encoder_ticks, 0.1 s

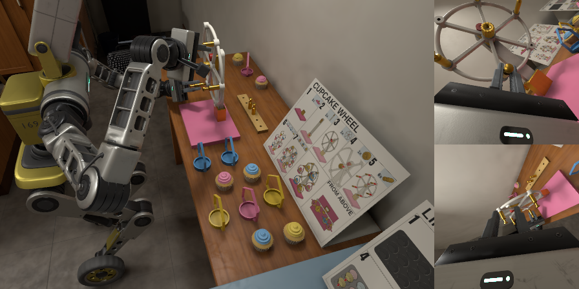R joints 111 69 -62 110 -74 67 -84, 446 -212 398, 68 58 -45, -28 -36 -89, 32. L joints 20 39 -42 115 -127 -13 -80, 477 53 145, 64 -67 39, -1 -51 -86, 14. Torso joints 235. Base. Camera 273 -897 768, 21 69 -70, 96 -29 0
3306,2834,1338,3299,1204,2814,1087,32,2276,2488,1566,3355,600,1903,1138,14,235,0,0,2048

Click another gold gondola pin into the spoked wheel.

3305,2834,1338,3298,1203,2814,1086,32,2282,2488,1564,3349,603,1906,1142,0,235,0,0,2048
